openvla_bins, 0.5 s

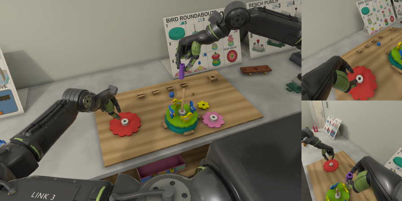R 111 -119 704, -26 89 37, -75 -43 50, 6, tips 14 31 124, 16 59 125, 7 45 65, -10 42 58, -21 41 53. L -126 49 778, 40 65 64, 6 68 -73, 10, tips 15 -29 124, 15 -65 125, 6 -43 74, -10 -40 66, -21 -39 59. Base. Camera 641, -4 -73 -68

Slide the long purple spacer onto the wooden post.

132 149 111 131 126 129 0 128 128 128 128 128 128 128 128 128 128 128 128 128 128 128 128 128 128 128 128 128 25 128 128 128 128 128 128 128 128 128 128 128 128 128 128 128 128 128 128
